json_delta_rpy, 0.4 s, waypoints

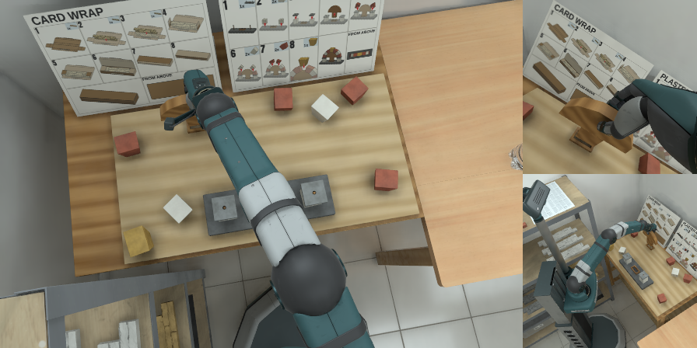R 568 578 196, -9 22 -97, 87 50 3, 19, tips 15 29 124, 21 62 125, 5 63 125. Base. Camera 270 297 1087, 21 7 -98, 35 -94 1

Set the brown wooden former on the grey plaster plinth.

{"arm": {"position": {"x": -105.6, "y": -122.7, "z": 7.9}, "rotation": {"roll": -1.8, "pitch": 0.5, "yaw": 0.1}, "grip": 0.04, "thumb": {"thumb_x": 2.1, "thumb_y": 20.2, "thumb_z": -7.1}, "index": {"index_x": -1.0, "index_y": -13.5, "index_z": -4.4}, "middle": {"middle_x": 0.2, "middle_y": -7.8, "middle_z": -3.0}}}
